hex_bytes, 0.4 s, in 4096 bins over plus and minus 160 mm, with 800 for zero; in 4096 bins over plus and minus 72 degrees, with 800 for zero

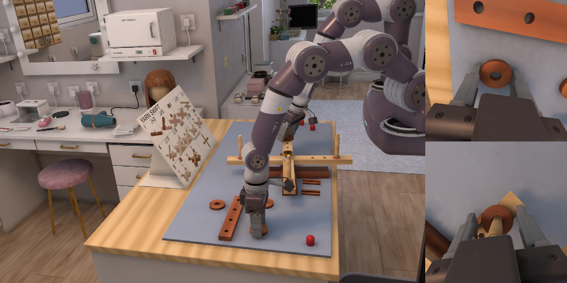R 236 607 1414, -26 93 27, 71 -1 70, 63. L 74 678 932, 0 100 -1, 27 0 96, 50. Base. Camera 703, -3 40 92, 100 8 0

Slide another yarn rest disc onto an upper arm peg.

83E7FE75C8008008005357FB8007587FB7F97F992D800800800
